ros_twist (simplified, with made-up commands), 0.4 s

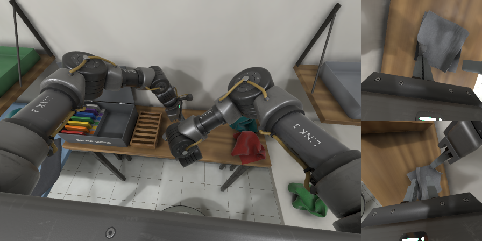R 488 27 50, 72 12 -69, 70 -12 71, 23. L 586 43 26, 0 -37 -93, -100 0 0, 1. Base. Head 6 55. Camera 123 7 680, 58 6 -81, 10 -99 0

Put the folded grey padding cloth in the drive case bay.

right_twist: {linear: {x: 0.022, y: 0.026, z: -0.021}, angular: {x: 0.00, y: 0.00, z: 0.00}}
right_gripper: {position: 0.023}
left_twist: {linear: {x: 0.000, y: 0.000, z: 0.000}, angular: {x: 0.00, y: 0.00, z: 0.00}}
left_gripper: {position: 0.000}
cmd_vel: {linear: {x: 0.000, y: 0.000}, angular: {z: 0.000}}
head: {pan: 0.00, tilt: 0.00}
